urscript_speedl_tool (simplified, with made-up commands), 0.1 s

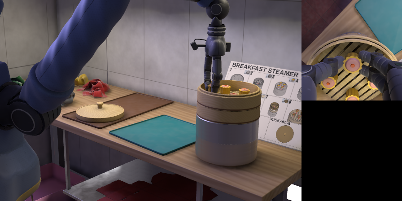R 217 375 1451, -1 100 -1, -2 1 100, 26, tips 0 -26 176, 15 23 178, -15 24 178. Base. Camera 1455, 0 28 96, 100 0 0

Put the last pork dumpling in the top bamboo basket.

speedl(in_tool([0.000, 0.003, 0.045, 0.00, 0.00, 0.00]), a=5)
rq_move(236)
set_thumb([0.000, 0.000, 0.000])
set_index([0.000, 0.000, 0.000])
set_middle([0.000, 0.000, 0.000])
set_base([0.000, 0.000, 0.00])
